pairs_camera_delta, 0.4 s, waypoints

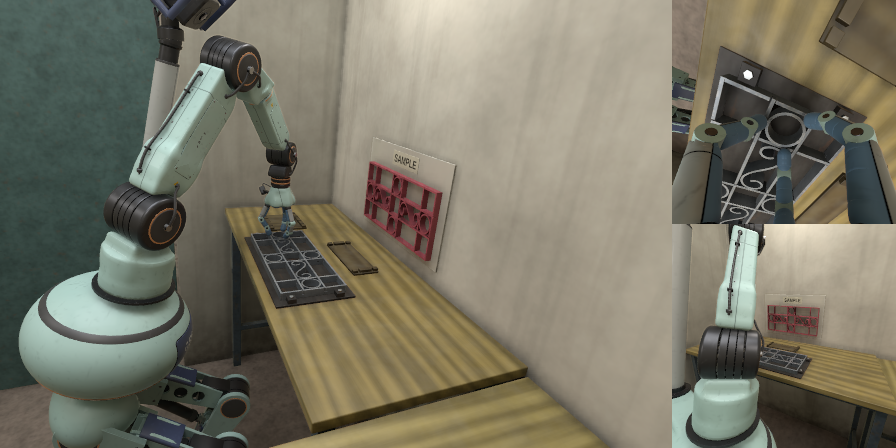R -183 23 1262, -8 94 34, 95 -3 30, 49, tips 0 -31 146, 30 17 146, -28 17 146. Base. Camera 507, 8 -94 -34

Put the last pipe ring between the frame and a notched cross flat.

position x=+1 y=-23 z=-11 rotation rx=+0.9 ry=+0.2 rz=-0.4 grip=+17 thumb thumb_x=+0 thumb_y=-10 thumb_z=+0 index index_x=+6 index_y=+3 index_z=+0 middle middle_x=-8 middle_y=+4 middle_z=+0 | base forward=+0 left=+0 turn_left=+0.0
